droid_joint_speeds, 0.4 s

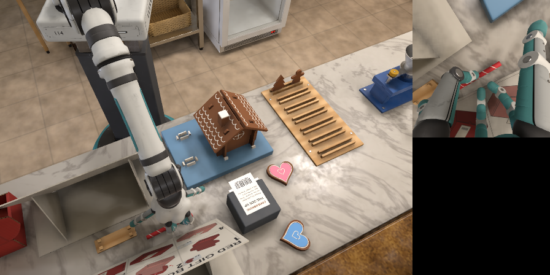R joints -27 71 60 0 49 -2, 661 308 50, -1 0 -100, 88 48 -1, 26, tips 0 -21 147, 109 -35 133, 13 17 147, -12 17 147, -113 -36 129. Torso joints 858. Base. Camera 964 413 927, -55 -1 -83, 0 100 -2

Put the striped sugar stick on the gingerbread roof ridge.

[0.03, 0.05, -0.05, 0.01, -0.02, 0.02, 0.83, 0.000, 0.000, 0.000, 0.000, 0.000, 0.000, 0.000, 0.000, 0.000, 0.000, 0.000, 0.000, 0.000, 0.000, 0.000, 0.000, 0.000, 0.000, 0.000]
